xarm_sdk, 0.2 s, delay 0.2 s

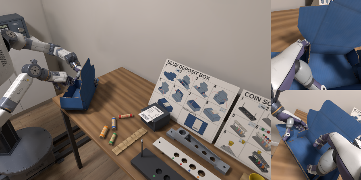R 513 -55 912, 5 26 -96, 85 49 18, 56, tips 15 11 125, 24 82 126, 6 82 125, -10 40 66, -21 39 60. L 572 77 829, 0 -80 -60, -99 -10 12, 96, tips 19 35 107, 21 -127 109, 4 -127 111, -13 -122 112, -29 -118 91. Base. Camera 962 -979 1553, -3 81 -58, 100 4 0
right.set_servo_cartesian([512.6, -54.9, 912.3, 169.6, -11.6, 122.0])
right.set_gripper_position(495)
right.move_thumb(15.2, 11.3, 124.5)
right.move_index(24.2, 82.4, 125.6)
right.move_middle(6.3, 82.2, 125.0)
right.move_ring(-10.0, 39.9, 65.9)
right.move_little(-21.1, 39.4, 59.5)
left.set_servo_cartesian([572.4, 77.3, 828.7, 168.8, -52.1, -75.5])
left.set_gripper_position(850)
left.move_thumb(19.3, 35.3, 107.4)
left.move_index(21.0, -127.3, 109.1)
left.move_middle(3.7, -127.4, 110.7)
left.move_ring(-12.6, -122.3, 111.8)
left.move_little(-28.7, -117.9, 91.2)
base.move(0.0, 0.0, 0.0)

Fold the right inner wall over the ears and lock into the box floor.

right.set_servo_cartesian([516.9, -132.4, 926.9, 163.3, -2.4, 147.5])
right.set_gripper_position(500)
right.move_thumb(15.3, 11.0, 124.8)
right.move_index(24.2, 82.5, 125.6)
right.move_middle(6.6, 81.6, 124.9)
right.move_ring(-10.0, 39.9, 65.5)
right.move_little(-21.5, 39.5, 58.9)
left.set_servo_cartesian([573.3, 77.4, 825.1, 169.2, -51.9, -76.1])
left.move_thumb(15.6, 29.8, 111.8)
left.move_index(21.1, -124.6, 111.7)
left.move_middle(3.7, -125.6, 111.7)
left.move_ring(-12.7, -122.5, 112.0)
left.move_little(-28.2, -118.3, 90.7)
base.move(0.0, -0.1, 0.0)
